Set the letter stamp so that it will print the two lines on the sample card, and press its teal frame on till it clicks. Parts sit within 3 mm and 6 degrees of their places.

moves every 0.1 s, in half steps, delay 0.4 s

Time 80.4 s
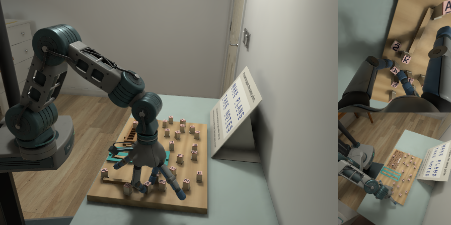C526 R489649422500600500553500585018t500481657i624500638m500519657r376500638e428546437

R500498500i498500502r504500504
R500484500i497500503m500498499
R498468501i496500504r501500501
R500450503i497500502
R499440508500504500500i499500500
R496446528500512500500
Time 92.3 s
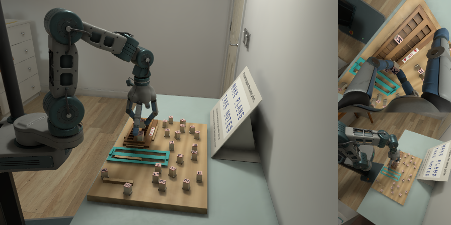C526 R477636502500600500599500489017t500482657i620500642m500518657r379500641e423539467

R500526500
R499520498
R500514500
R500510500
R500508500
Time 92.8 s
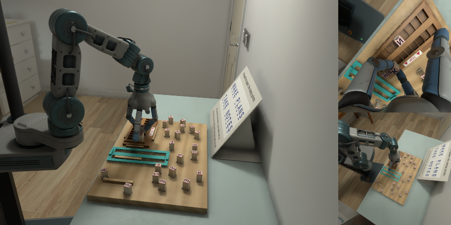C526 R477643502500600500599500489017t500482657i620500642m500518657r379500641e426539469

hold
R500502500
hold
hold
hold
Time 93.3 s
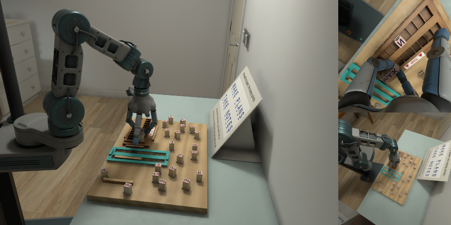C526 R477646502500600500599500489017t500482657i620500642m500518657r379500641e427540470

Rm500499500
Rt500501500m500500499
Rt500498500m500502500
hold
hold
Ri501500499r499500499
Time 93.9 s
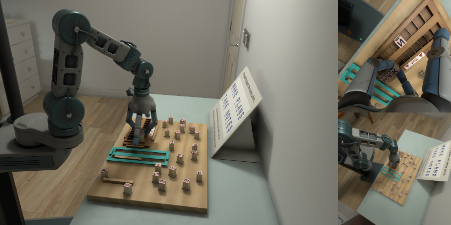C526 R477646502500600500599500489017t500482657i620500642m500518657r379500641e427540470

R500494500t500499500i503500498m500501500r498500498
R500486500i503500497
R500476500t500498500m500502500r498500498
R502466499i502500498
R505464496500490500500
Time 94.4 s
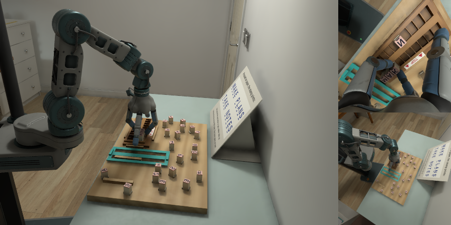C526 R477646502500600500599500489021t500480657i620500641m500520657r379500641e427540470

R512470493500478500500r499500499
R525482486500458500500
R538494477498438501500
R547498473498422501500
R553500471500412500500
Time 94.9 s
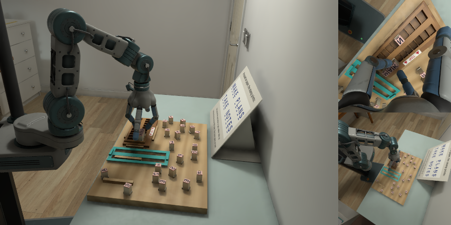C526 R478638502501600500600499494025t500478657i624500639m500522657r377500639e424539467

R553500468500408500500
R555500467500408500500
R556500468499408498500
R555500469499406498500
R552502469499412498500
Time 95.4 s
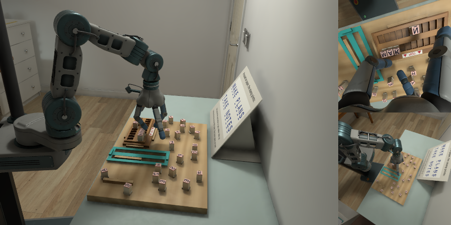C526 R489637495500600500583500556025t500478657i624500638m500522657r376500638e431541467

R547508473502422499500
R537514480500438500500e528520491
R523518488499458498500
R512518493500478497500
R506514498500492497500
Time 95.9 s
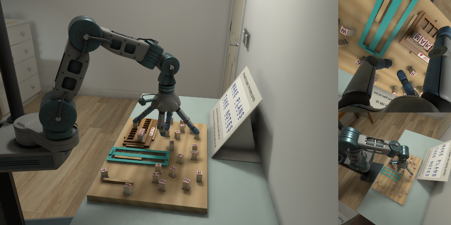C526 R503637487500600500515500599025t500478657i624500638m500522657r376500638e441545466

R502510499
hold
hold
hold
hold
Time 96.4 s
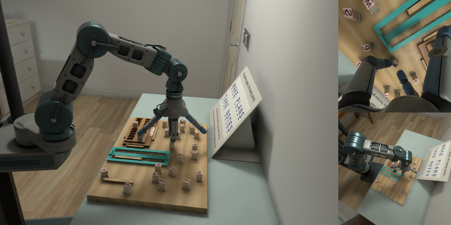C526 R508641484500600500487500599025t500478657i624500638m500522657r376500638e444548465

hold
R497512500
R497522500
R499530498
R500530500
R500522500
R500512500t500504500m500496500
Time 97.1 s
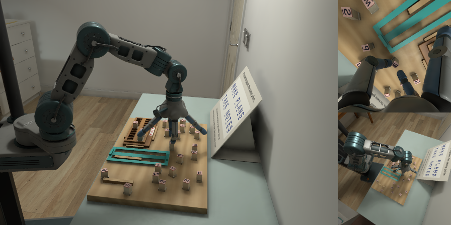C526 R508643484500600500488500599025t500478657i624500638m500522657r376500638e445548465

hold
Rt500504500m500496500
Rt500504500m500495500
Rt500505500m500495500
Rt500501499m500498498r501500500
